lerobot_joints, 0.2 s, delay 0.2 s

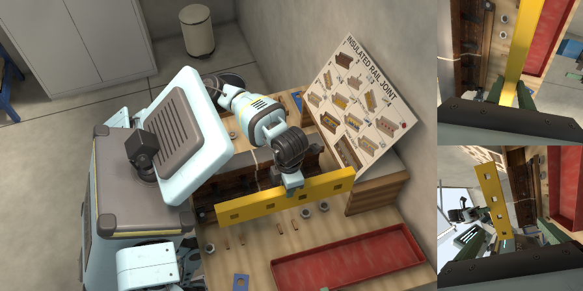R joints 100 73 -90 73 0 90 -17, 479 -382 217, -1 100 1, 0 1 -100, 110. L joints 148 -7 -97 62 -57 95 70, 475 -98 343, -1 -1 -100, 2 -100 1, 30. Torso joints 408. Base. Camera 264 -629 1316, 5 61 -79, 97 -23 -12
{"right_j1.pos": 99.8, "right_j2.pos": 73.0, "right_j3.pos": -89.6, "right_j4.pos": 73.4, "right_j5.pos": 0.0, "right_j6.pos": 90.0, "right_j7.pos": -16.5, "right_grip.pos": 100, "left_j1.pos": 147.9, "left_j2.pos": -7.2, "left_j3.pos": -96.7, "left_j4.pos": 62.3, "left_j5.pos": -56.8, "left_j6.pos": 94.9, "left_j7.pos": 70.1, "left_grip.pos": 27, "t1.pos": 408.1, "forward.pos": 0.0, "left.pos": 0.0, "turn_left.pos": 0.0}

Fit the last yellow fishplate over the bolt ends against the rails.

{"right_j1.pos": 99.7, "right_j2.pos": 73.2, "right_j3.pos": -89.6, "right_j4.pos": 73.7, "right_j5.pos": 0.0, "right_j6.pos": 89.9, "right_j7.pos": -16.6, "right_grip.pos": 100, "left_j1.pos": 148.3, "left_j2.pos": -7.3, "left_j3.pos": -96.3, "left_j4.pos": 61.8, "left_j5.pos": -56.4, "left_j6.pos": 95.6, "left_j7.pos": 70.0, "left_grip.pos": 13, "t1.pos": 408.6, "forward.pos": -28.4, "left.pos": 62.5, "turn_left.pos": -0.3}
